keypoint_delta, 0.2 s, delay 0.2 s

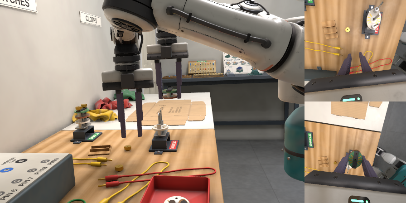R 50 142 952, 1 100 0, 98 0 -18, 49. L -67 207 754, 0 100 0, 100 0 5, 31. Base. Camera 294, -1 17 99, 100 6 0

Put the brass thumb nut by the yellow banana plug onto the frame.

R464512433503500498494501500 L467539455504499506496500494 B500500500
